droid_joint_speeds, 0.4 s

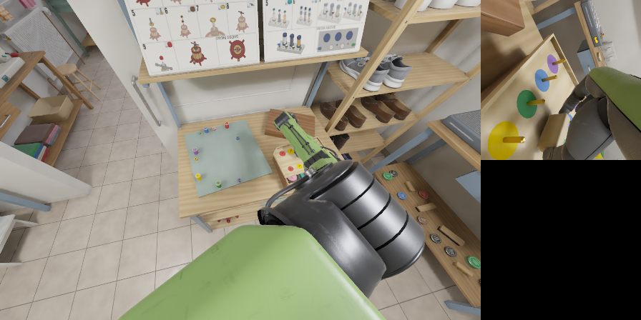R joints 12 41 62 -108 77, 290 -575 981, -50 14 -86, -33 -94 4, 28, tips 15 17 124, 15 76 125, 6 44 63, -10 43 56. Torso joints 919. Base. Camera 105 -42 1660, 43 -31 -85, -59 -81 0

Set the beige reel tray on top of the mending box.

[0.00, 0.00, 0.02, -0.02, 0.00, 0.86, 0.000, 0.000, 0.000, 0.000, 0.000, 0.000, 0.000, 0.000, 0.000, 0.000, 0.000, 0.000, 0.000, 0.000, 0.000, -0.140]
